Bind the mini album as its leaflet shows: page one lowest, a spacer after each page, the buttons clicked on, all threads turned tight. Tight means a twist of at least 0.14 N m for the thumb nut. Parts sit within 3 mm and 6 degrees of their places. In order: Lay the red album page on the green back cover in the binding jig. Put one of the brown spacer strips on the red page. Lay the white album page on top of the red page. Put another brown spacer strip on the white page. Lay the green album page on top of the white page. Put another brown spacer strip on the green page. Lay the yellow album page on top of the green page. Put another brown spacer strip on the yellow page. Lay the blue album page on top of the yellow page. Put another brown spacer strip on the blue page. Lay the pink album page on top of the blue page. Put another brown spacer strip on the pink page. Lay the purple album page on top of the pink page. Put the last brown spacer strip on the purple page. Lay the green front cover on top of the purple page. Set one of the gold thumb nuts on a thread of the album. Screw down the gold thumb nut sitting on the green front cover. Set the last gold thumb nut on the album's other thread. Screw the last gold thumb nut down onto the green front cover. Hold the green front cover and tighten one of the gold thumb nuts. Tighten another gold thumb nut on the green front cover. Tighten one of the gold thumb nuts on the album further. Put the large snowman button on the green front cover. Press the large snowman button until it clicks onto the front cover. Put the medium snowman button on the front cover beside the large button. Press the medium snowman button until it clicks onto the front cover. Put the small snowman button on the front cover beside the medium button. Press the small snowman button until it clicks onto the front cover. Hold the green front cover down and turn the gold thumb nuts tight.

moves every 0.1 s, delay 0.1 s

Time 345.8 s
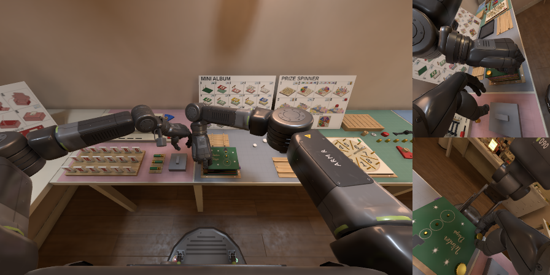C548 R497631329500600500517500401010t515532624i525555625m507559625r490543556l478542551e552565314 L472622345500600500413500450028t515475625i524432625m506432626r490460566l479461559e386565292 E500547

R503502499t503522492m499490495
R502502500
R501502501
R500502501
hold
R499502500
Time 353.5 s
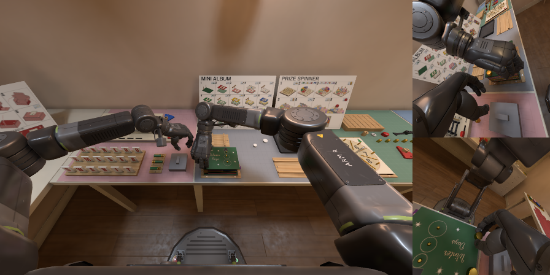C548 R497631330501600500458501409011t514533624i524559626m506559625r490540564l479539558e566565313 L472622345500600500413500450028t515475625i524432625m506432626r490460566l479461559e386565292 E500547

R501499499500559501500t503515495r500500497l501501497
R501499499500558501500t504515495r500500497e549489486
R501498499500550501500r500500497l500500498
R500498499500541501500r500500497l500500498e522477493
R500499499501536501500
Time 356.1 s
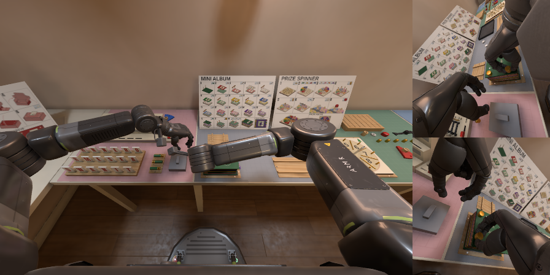C548 R497632330500600500526500597010t513533624i524558625m505558625r490543556l478542551e569572312 L472622345500600500413500450028t515475625i524432625m506432626r490460566l479461559e386565292 E500547

R501499500500494499500t500499500
R500499500500475499500t500499500i499502500m500502500e520488498
R501499499499454500500t501499500i500503500m500503500
R503499498499443500500t501497500i500505500m500505500r500500501e547476489
R503499499500441500500t501497500i500506500m500505500r500497503l500500503
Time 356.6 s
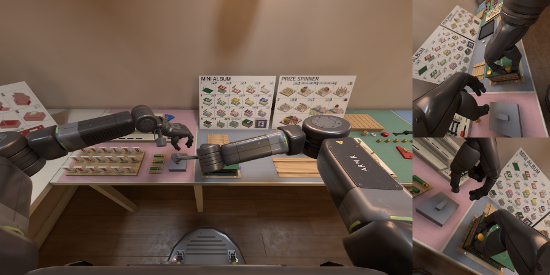C548 R497632330500600500489500599016t513529624i523560625m505560625r490543556l478542551e578568310 L472622345500600500413500450028t515475625i524432625m506432626r490460566l479461559e386565292 E500547

R502499499500446500500t501497500i500504500m501504500r500498506l500499504e528472491
R501499498499451500500t501500500r500499504l501498506
R501498499499458501500t501501500r500500503l500498503e499460501
R501498500500469501500r500500502l500499502
R501498501500476501500l500500502
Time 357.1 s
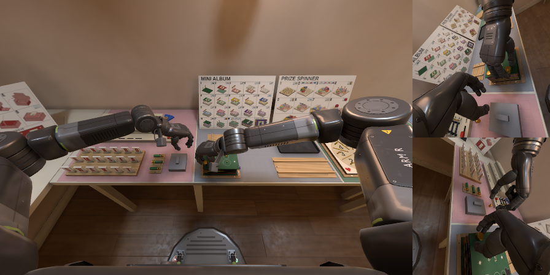C548 R497632329501600499412501548024t514527624i523566625m506566625r490541561l479540556e589551307 L472622345500600500413500450028t515475625i524432625m506432626r490460566l479461559e385565292 E500547

R501499501500479500500r500500502e494491502
R500499501500480500500r500500502e503514500
R501499499500479500500r500500502l500500501e509531498
R501499498500474500500r500500502e507544497
R501499498500466500500r500500502l500499501e500552497
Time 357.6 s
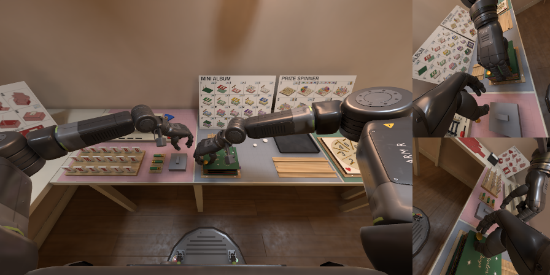C548 R497631330501600500400501508023t514528624i523566625m506566625r490540564l478540558e588550308 L472622345500600500413500450028t515475625i524432625m506432626r490460566l479461559e386565292 E500547

R501499499500461501500l501499501
R500500499500454500500
R500499500500446500500
R499499499500442500500
R500499499500441500500e443499513
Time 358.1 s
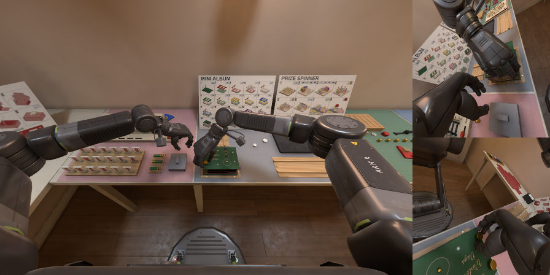C548 R497631330499600499431499427023t515528624i523566625m506566625r490540566l479539560e572569311 L472622345500600500413500450028t515475625i524432625m506432626r490460566l479461559e386565292 E500547

R500499499501441499500e442491510
R501498500501441499500e444487506
R501498500501458499500
R501499500501482498500
hold
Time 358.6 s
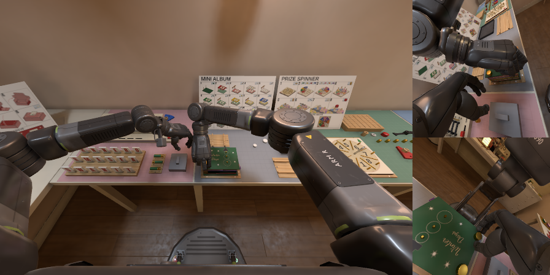C548 R497631330499600499516499401023t515528624i523566625m506566625r490540566l479539560e552566314 L472622345500600500413500450028t515475625i524432625m506432626r490460566l479461559e386565292 E500547

hold
R502499500t500501500i500499500
R501499499501501500500t500505500i500495500m500496500
R501499499500502500500
R501499499500502500500t500504500i500495500m500496500
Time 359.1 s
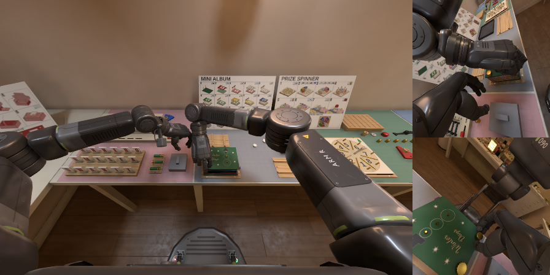C548 R497631330500600500516500401019t515530624i524563625m506564625r490540566l479539560e551566314 L472622345500600500413500450028t515475625i524432625m506432626r490460566l479461559e386565292 E500547

R501499499t500504500i500495500m500496500
R501499499500505500500t500499500i500499500m500496501
R501499499501526500500m500498501
R501500499501547500500t501507498i499496499m500498499r500500499l500500499e541504498
R502499500500557501500t502514496i499492498m500496497r500500497l500500497
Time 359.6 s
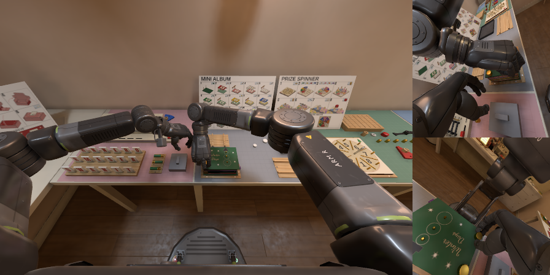C548 R497631330501600500498500400015t514531625i524561626m506560626r490540566l479539560e556567314 L472622345500600500413500450028t515475625i524432625m506432626r490460566l479461559e386565292 E500547

R502499500500560501500t502519494i499490497m500493496e557501490
R501499499500559501500t503516495r500500497l501500497
R501498499501558501500t503516495i498490497m499493497r500500497l501501498e549491486
R500498499501549501500l501501498e538483488
R500498499500540501500t504516495r500500497l500500498e523478493
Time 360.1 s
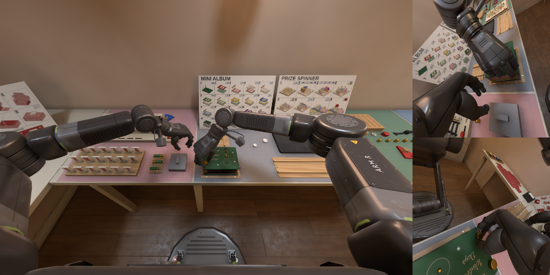C548 R497631330501600500407501462010t513534624i525559626m506560625r491540562l479540556e586563308 L472622345500600500413500450028t515475625i524432625m506432626r490460566l479461559e385565292 E500547

R500498500500537501500l500500498
R500498500501533501500i498491496r499500497l500500498
R500498500501529501500e499471501
R500498499500526500500r500501498l500501498
R500498499500525500500
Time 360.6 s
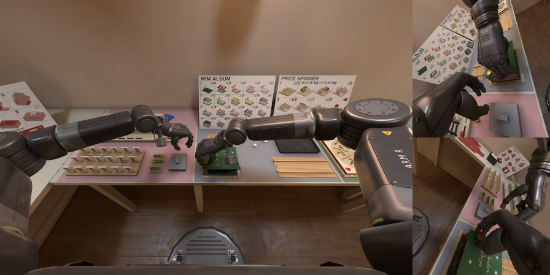C548 R497632330500600500402500518009t514534624i525558625m506558624r490540558l479540553e589552307 L472622345500600500413500450028t515475625i524432625m506432626r490460566l479461559e385565292 E500547

R500499499500526500500
R500499499500532500500t505516495i497491497m500495498r499501499l500501499
R500498499500539500500e498528500
R500498500501545500500
R500499500501551500500r500502499e475527508
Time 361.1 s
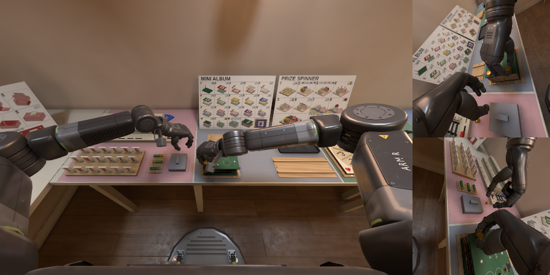C548 R497632330500600499427501568009t514534624i524559625m506558625r490541557l478542551e590558307 L472622345500600500413500450028t515475625i524432625m506432626r490460566l479461559e385565292 E500547

R500499501501557500500
R500498501501559499500e451524512
R500498500500552499500
R500498500500531499500t504517494m500497499
hold
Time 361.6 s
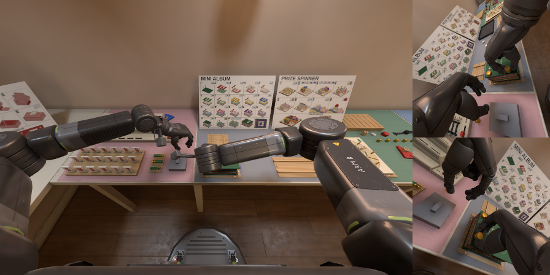C548 R497631330499600500522500597009t514534624i524558625m506558625r490543556l478542551e570573311 L472622345500600500413500450028t515475625i524432625m506432626r490460566l479461559e386565292 E500547

hold
Rt505516495
R501499500500499499500t502507498i499496499m500498499
R501499500500498499500t500499500i500501500m500501500
R501499500500494500500t500499500
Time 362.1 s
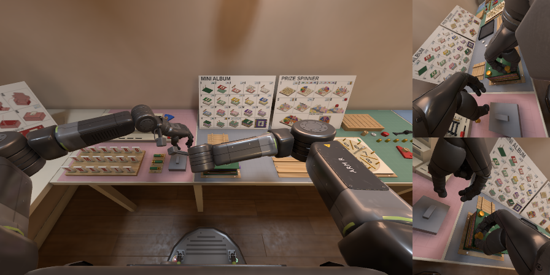C548 R497631330500600500525500597010t513533624i524558626m506558625r490543556l478542551e569573312 L472622345500600500413500450028t515475625i524432625m506432626r490460566l479461559e386565292 E500547

R501500500500474500500t500499500i500502500m500502500e522486498
R502500499499453499500t501499500i500503500m500502500
R502499498499443499500t501498500i500504500m500504500e546474490
R503499499500442500500t501497499i500506500m500505500r500498504l500498504
R502498499500448501500r500499503l500499503
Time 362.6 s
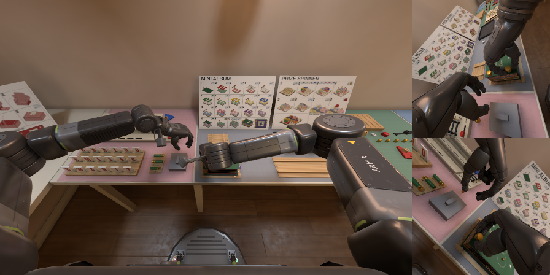C548 R497632330501600500467501594018t514529625i524562625m506561625r490543556l478542551e583565309 L472622345500600500413500450028t515475625i524432625m506432626r490460566l479461559e386565292 E500547

R501499498499455501500t501499500m501503500r500498507l501498506e514470496
R500499499499460500500r500500504e499460502
R501498500500468501500r500500504l500500503
R501498500500475501500r500500502l500500502
R501499500500479500500r500500502l500500502
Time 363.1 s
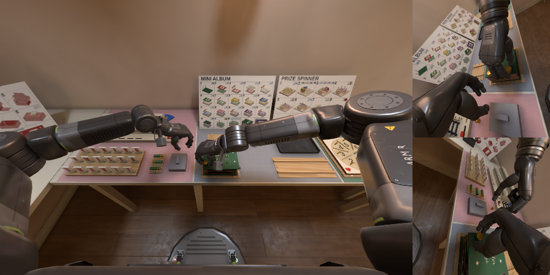C548 R497632330500600500409500540024t515527624i524566625m506566625r490541563l479539557e589549307 L472622345500600500413500450028t515475625i524432625m506432626r490460566l479461559e386565292 E500547

R501498501500480500500e502509500
R500499500500479500500r500499501e508530498
R501500499500473500500r500499501e507544497
R501499499500466500500e500551497
R501500498500461500500e489545500
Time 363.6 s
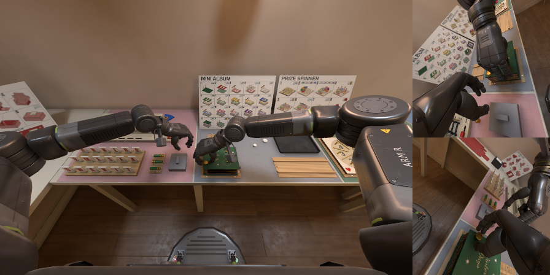C548 R497631330501600500400501493024t515527624i524566625m507566625r490540565l479539559e588561307 L472622345500600500413500450028t515475625i524432625m506432626r490460566l479461559e386565292 E500547

R500499499500455500500
R500499499500447500500
R500499499500442500500e448504515
R500499499500441500500
R500498499500440499500e440491511
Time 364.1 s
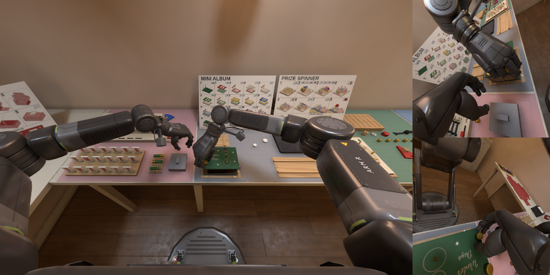C548 R497631330500600500437499422024t515527624i524566625m507566625r490540566l479539559e573569311 L472622345500600500413500450028t515475625i524432625m506432626r490460566l479461559e386565292 E500547

R500499499501440499500e443487507
R501498501501456499500
R502499500501480499500
R503499500501495499500
R502499500501499499500
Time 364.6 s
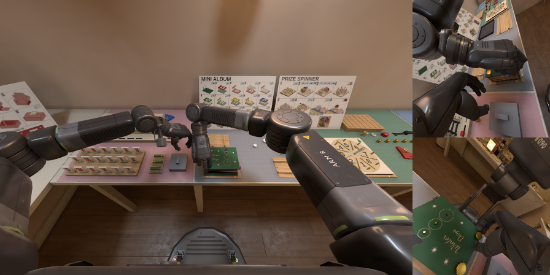C548 R497631330499600499517499401024t515527624i524566625m507566625r490540566l479539559e552566314 L472622345500600500413500450028t515475625i524432625m506432626r490460566l479461559e386565292 E500547

Rt500501500i500499500
Rt500506500i500495500m500495500
R501499499500501500500
R501499499500502500500t500505500i500494500m500495500
R501499499500502500500t500505500i500494500m500495500
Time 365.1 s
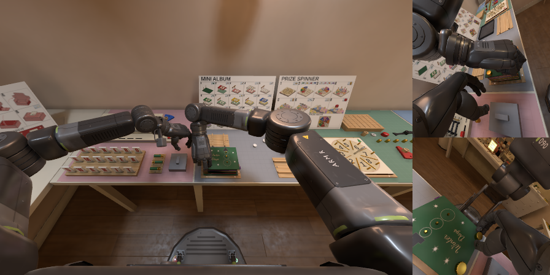C548 R497631330500600499517499401015t515532625i524562626m507562625r490540566l479539559e551566314 L472622345500600500413500450028t515475625i524432625m506432626r490460566l479461559e386565292 E500547

R501499499501502500500t501500500i500494500m500495500
R501499499501502500500t501505498i499498499m500499499
R501500500500516500500t501512496i499496498m499497498r500500498l500500499
R501500500500539500500t502518494i498493497m499494497r500500497l501500497e531503499
R502499499500555501500t502518494i498491497m499493497
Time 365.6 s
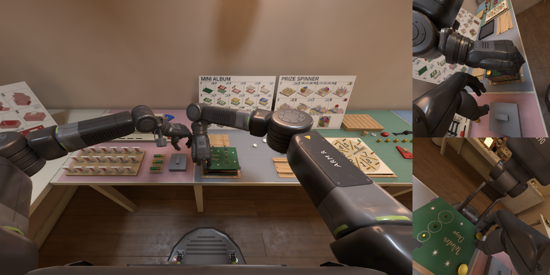C548 R497632330501600500505500400013t515533624i524560626m506561625r490540565l478539559e554567314 L472622345500600500413500450028t515475625i524432625m506432626r490460566l479461559e386565292 E500547

R501499499501559501500i498490497m500492497r500500497e556502492
R501499499500559501500r500500497l501500498
R501499499500558501500t503516495l500500498e551495486
R500499499500552501500r500500497l500500498
R500499499501544501500l500500498e529480491
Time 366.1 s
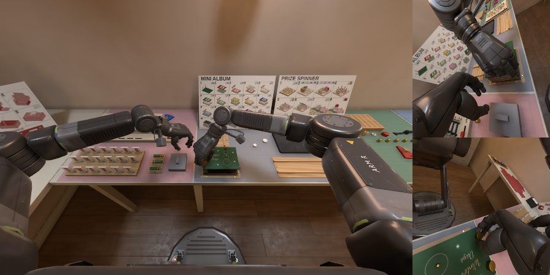C548 R497631330501600500415500447010t514534624i524560626m506560625r490540561l479539555e581566309 L472622345500600500413500450028t515475625i524432625m506432626r490460566l479461559e385565292 E500547

R500499499501538501500
R500499500500534500500r500501498l500501498
R500499500500530500500e503474500
R500499499500527501500e496474502
R500499499500526501500m500494497r499501499l500501499
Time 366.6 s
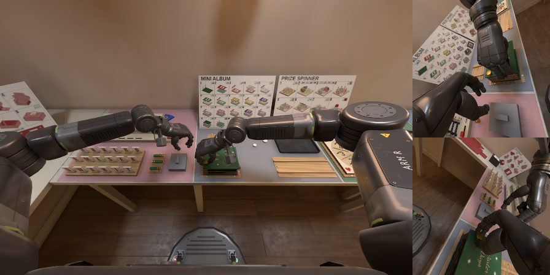C548 R497631330501600500401501515010t514534624i524559626m506559625r490541558l479540552e590554307 L472622345500600500413500450028t515475625i524432625m506432626r490460566l479461559e385565292 E500547

R500499499500526500500
R500500499500530500500
R500500500500537500500t504517494r500501499l500501499
R500499500500543500500e491529502
R500499500501550500500
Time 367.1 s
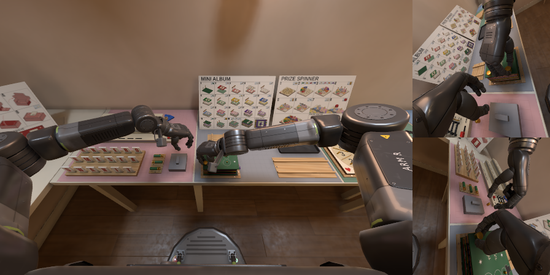C548 R497632330500600499423500564010t514534624i524559626m507559625r490542557l478541551e591559306 L472622345500600500413500450028t515475625i524432625m506432626r490460566l479461559e386565292 E500547

R499499501501556500500e464526511
R500499501500559500500
R500499501500557499500e450523510
R500499500501537498500
R500499500501515498500
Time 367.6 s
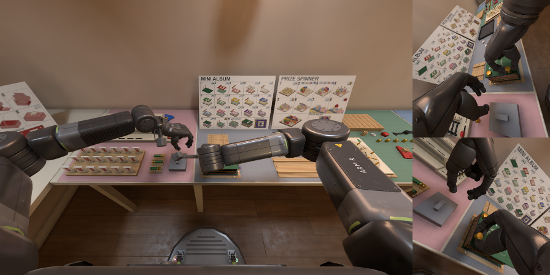C548 R497632330499600499513501599010t514533624i524558625m507559624r490542556l478542551e573572311 L472622345500600500413500450028t515475625i524432625m506432626r490460566l479461559e386565292 E500547

R501499500
hold
Rt504514496i499495498m499495498r500501500
R501499500500499500500t502506498i500498499m500498499
Rt500499500i500501500m500501500r500499500
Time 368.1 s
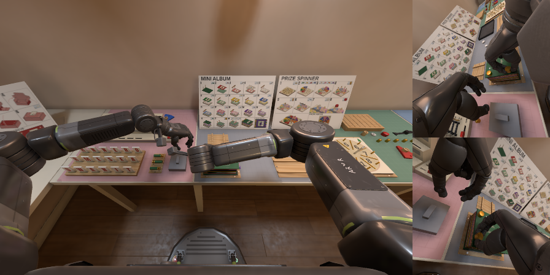C548 R497632330500600501526499597011t513533624i524558625m506559625r490543556l478542551e569574311 L472622345500600500413500450028t515475625i524432625m506432626r490460566l479461559e386565292 E500547

R501499500499498500500t500499500i500501500r500499500
R501499500499495499500t500499500i500502500m500502500
R501499499500477499500t500499500i500503500m500503500
R501499499500455500500t501497499i500506500m500505500r500500501l500500501e539480494
R502499499499444500500t502497499i500506500r500499504l500498504
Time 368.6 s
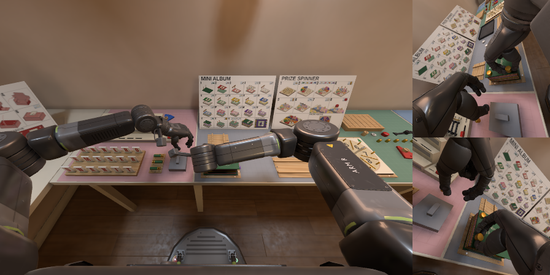C548 R497632330500600500510500600016t513529625i524560625m506561625r490542556l478542551e573572311 L472622345500600500413500450028t515475625i524432625m506432626r490460566l479461559e386565292 E500547

R503499498500441500500r500499503l500499503e543473488
R502500498500447501500t501499500r500499506l501499504
R501499498499453501500t501501501m500501501r500499505
R500499498499459500500l501498504e503462501
R501498500500467501500r500500502
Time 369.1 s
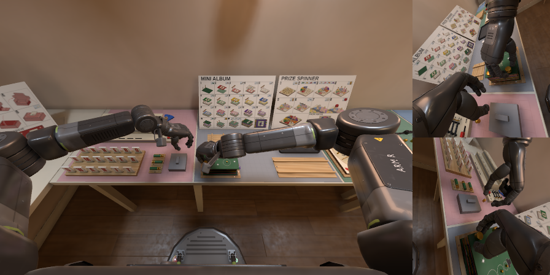C548 R497632330501600499418501557024t515527624i524566625m506566625r490540563l478540556e590554307 L472622345500600500413500450028t515475625i524432625m506432626r490460566l479461559e385565292 E500547

R501498501500474501500r500500502l500499503
R501498500500477501500r500500502
R500498501500478500500e499506501
R500499500500477500500e507529498
R501500498500471500500e504541498
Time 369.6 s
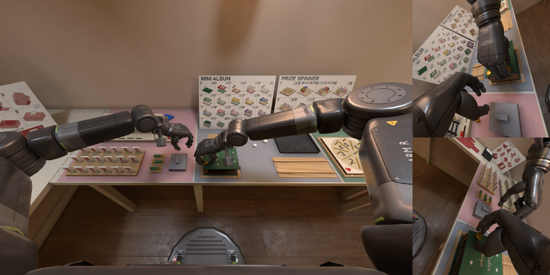C548 R497631330501600500401501513023t515528625i524566625m506566626r490540566l478539559e588551308 L472622345500600500413500450028t515475625i524432625m506432626r490460566l479461559e386565292 E500547

R502499499500464500500
R501499499500461500500
R500499499500454500500
R499499499500446500500e457512513
R499499499500441500500
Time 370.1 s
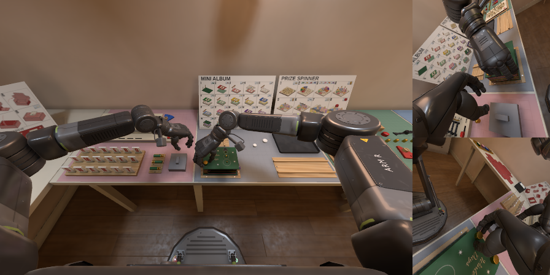C548 R497632330501600500412501452023t515528625i524566625m506566626r490540566l478539559e582564309 L472622345500600500413500450028t515475625i524432625m506432626r490460566l479461559e385565292 E500547

R500499499500440500500e441500513
R501499499500441499500
R501498500501442499500
R501499499501460499500e465495501
R501499499501484499500
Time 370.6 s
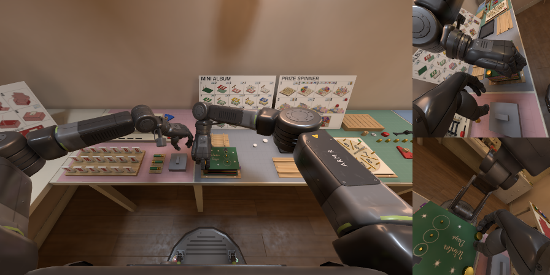C548 R497631330499600499503499400023t515528625i524566625m506566626r490540566l478539559e555565314 L472622345500600500413500450028t515475625i524432625m506432626r490460566l479461559e386565292 E500547

hold
hold
R501499500500501499500t500502500i500499500m500498500
Rt500506500i500495500m500494500
R501499499500502500500
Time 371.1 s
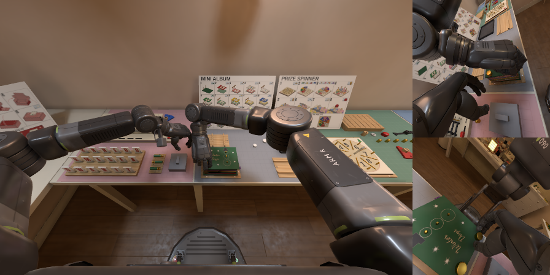C548 R497631330500600499517499401022t515529625i524565625m506565626r490540566l478539559e550564314 L472622345500600500413500450028t515475625i524432625m506432626r490460566l479461559e386565292 E500547

Rt500506500i500495500m500494500
R502499499501502500500t500501500i500495500m500494500
R501499499501505500500t500502499i500499500m500498499
R501500500500525500500t501509497i499498499m500496498r500500499
R501500500500547500500t501516495i498495498m499494496r500500497l501501498e539504498
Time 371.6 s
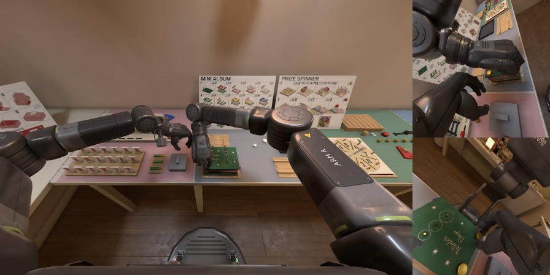C548 R497631330500600500508500400014t515532625i524560626m506560626r490540566l478539559e555565314 L472622345500600500413500450028t515475625i524432625m506432626r490460566l479461559e386565292 E500547

R502500499500558501500t502519494i498492497m499492496
R502499499501559501500r500500497l501501497e557499491
R501499499500559501500i499491497r500500497
R501499499500558501500l500500498e548490486
R500499498500550501500i498491497r500500497l500500498
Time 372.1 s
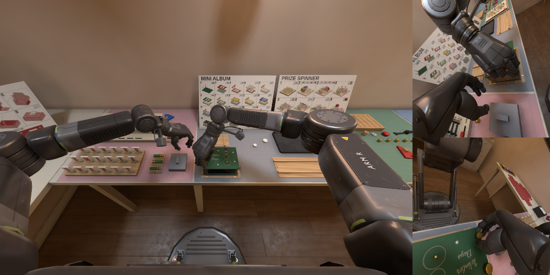C548 R497631330501600500423501436010t514535624i524561625m506559625r490540562l479540556e577565311 L472622345500600500413500450028t515475625i524432625m506432626r490460566l479461559e385565292 E500547

R500499498500541501500e523477493
R500499499500536501500t504516494r500501497l500501498
R500499499501532500500e502467500
R500499499501527500500r500501498l500501498
R499499499500525501500e499488500
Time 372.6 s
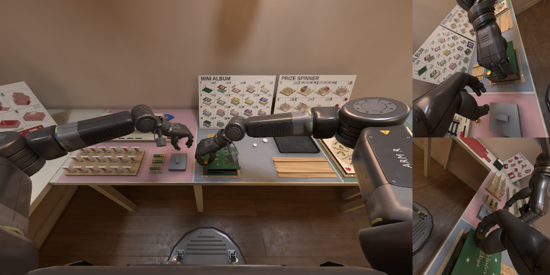C548 R497632330501600500401501512010t514535624i524561625m505558625r490541558l479541553e588549308 L472622345500600500413500450028t515475625i524432625m506432626r490460566l479461559e385565292 E500547

R499499499499525501500r499501498l500501498e505506498
R500499499500525500500
R500499498500531500500
R499499499500538500500m500495498r500502499
R499499500500543500500
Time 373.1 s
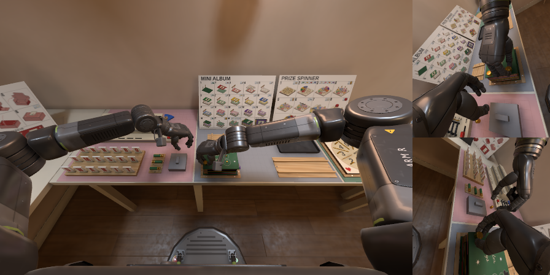C548 R497632330500600499416500554010t514534624i524560625m505558625r490542556l478542551e590554306 L472622345500600500413500450028t515475625i524432625m506432626r490460566l479461559e385565292 E500547

R499499500501550500500e477528507
R499499500501556500500
R499499501501559500500e453525512
R499499501500556499500
R500498501500536499500
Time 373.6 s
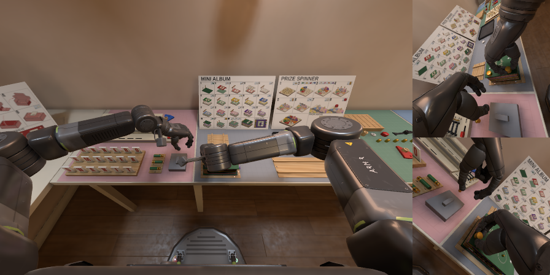C548 R497632330499600500494500600010t514534624i524559625m505557625r490543555l478542551e577569310 L472622345500600500413500450028t515475625i524432625m506432626r490460566l479461559e385565292 E500547

hold
R501499501
R501499501500501499500
Rt506518494
hold
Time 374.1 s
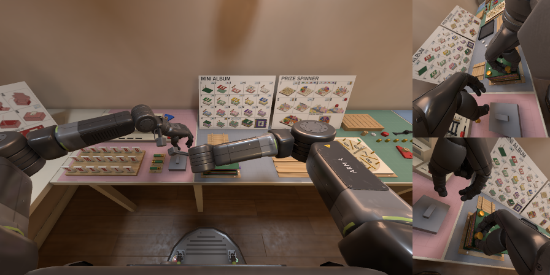C548 R497632330500600500526500597010t513534624i524559625m505558625r490543555l478542551e569573312 L472622345500600500413500450028t515475625i524432625m506432626r490460566l479461559e386565292 E500547

Rt505514496i499494498m501497499
R501499501500499500500t501505499i500498500m500499500
Rt500499500i500501500m500501500
R500499501500499500500t500499500i500502500
R501499500500495499500t500499500i500503500m500502500
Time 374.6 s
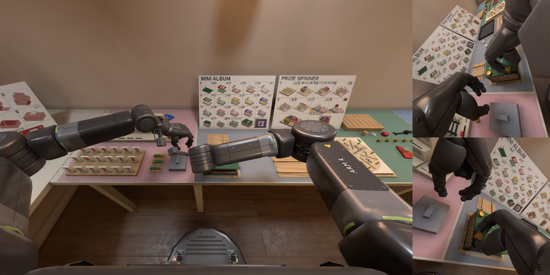C548 R497632330499600501525500597013t512531625i524559625m505559625r490543555l478542551e569573311 L472622345500600500413500450028t515475625i524432625m506432626r490460566l479461559e386565292 E500547

R501499499499475499500t501499500i500503500m500503500e522487498
R502500499499453500500t501498499i500504500m500506500r500499501l500499501
R503499499500443500500t502497499i500504500r500499502l500500503e547475489
R503499498500441500500t502498499m501504500r500498506l500499504
R502499498500447500500t502499500r500499504l501498506
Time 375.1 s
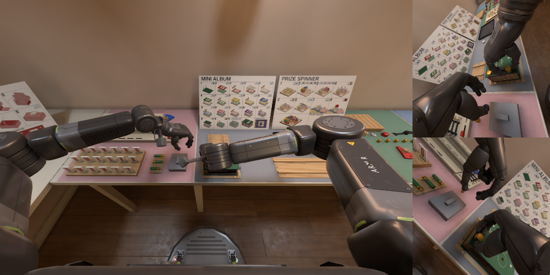C548 R497632330500600500467500594021t513528624i524564625m505564625r490542556l478542552e583566309 L472622345500600500413500450028t515475625i524432625m506432626r490460566l479461559e386565292 E500547

R501499499499454501500r500498507e515469496
R500498499499461501500r500499505l500499502e500461502
R501498500500468501500r500499504l500499503
R501498500500475501500t500505499i499498499m500498499r500500501l501500501
R501498501500478500500t500499500i500501500m500501500r500500501l501500502
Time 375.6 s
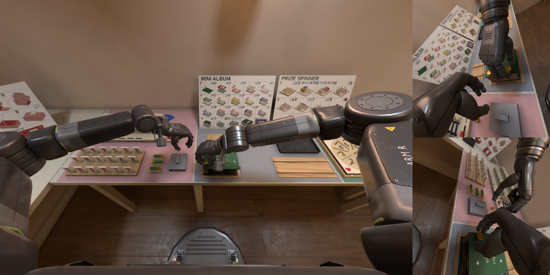C548 R497632330500600500409500541024t515527624i524566625m506566625r490540565l478539558e589549307 L472622345500600500413500450028t515475625i524432625m506432626r490460566l479461559e386565292 E500547

R500499501500479500500t500503500i500499500m500499500l501500500e499506501
R500499500500478500500t500506499i500497500m500497500r500501498l500500498e508529498
R501500499500473500500t501512497i499494499m500494498r500500497e508540497
R501499498500466500500t500497501i500502501m500502501r500500501l500500501
R500499498500461500500t499494501m500504501r500500502l500500502
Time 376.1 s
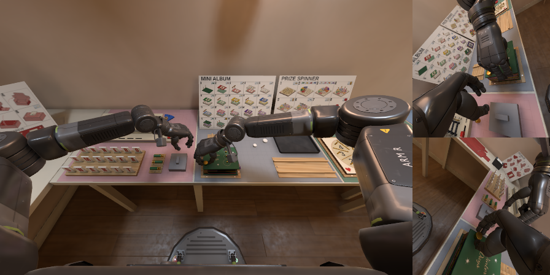C548 R497632330501600500400501498015t516532623i523562625m506562624r490541564l479539558e588555308 L472622345500600500413500450028t515475625i524432625m506432626r490460566l479461559e386565292 E500547

R500499499500454500500t499492502i501504501r500500502
R500499499500446500500t500497501i500501500e458514513
R500499499500441500500
R499498499500441500500t500501500e443501512
R500499499500441499500
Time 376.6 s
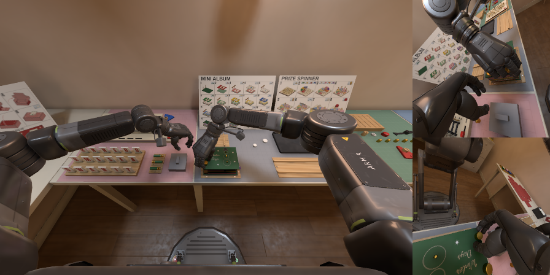C548 R497632330500600500440500420025t515526625i524566626m506566625r490540566l479539559e572566312 L472622345500600500413500450028t515475625i524432625m506432626r490460566l479461559e386565292 E500547

R501498500501441499500e445495505
R501499499501458499500
R501499500501482499500
hold
hold
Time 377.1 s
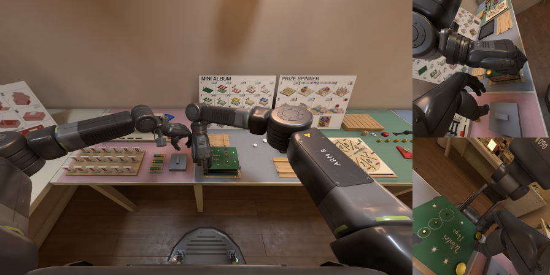C548 R497631330499600499517499402024t515527625i523566626m506566625r490540566l479539559e552564314 L472622345500600500413500450028t515475625i524432625m506432626r490460566l479461559e386565292 E500547

R501499499500501499500t500502500i500498500m500499500
R501499499500502499500t500506500i500494500m500495500
Rt500506500
R501499499501502500500t500506500i500494500m500495500
Rt500506500i500494500m500495500
